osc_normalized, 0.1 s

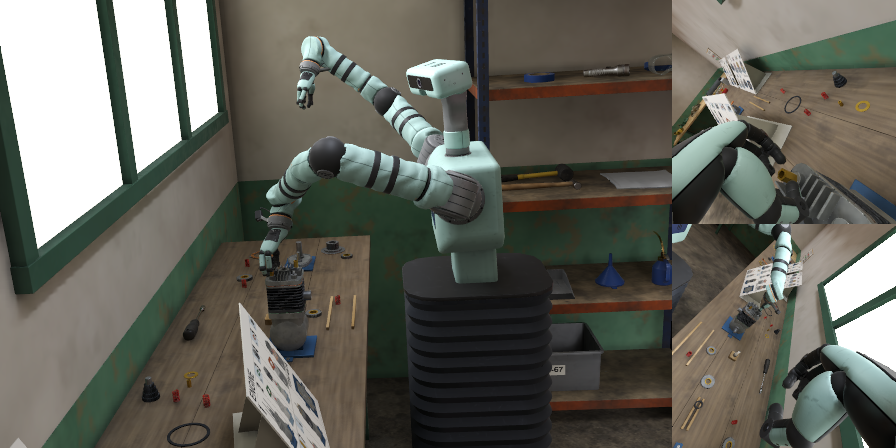R 441 -440 550, 9 -3 -100, 34 94 1, 12, tips 14 22 91, 14 57 92, 6 36 63. L 500 154 222, 1 -1 -100, -25 -97 1, 13, tips 14 -21 91, 15 -57 92, 5 -36 61. Base. Camera 191 1995 886, 7 -96 -28, -100 -5 -7

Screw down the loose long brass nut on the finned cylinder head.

[0.000, 0.000, 0.000, 0.000, 0.000, 0.000, 0.71, 0.000, 0.000, 0.000, 0.000, 0.000, 0.000, 0.000, 0.000, 0.000, 0.000, -0.005, 0.001, 0.010, 0.007, 0.304, 0.69, 0.000, 0.000, 0.000, 0.000, 0.000, 0.000, 0.000, 0.000, 0.000, 0.000, 0.000, 0.000]
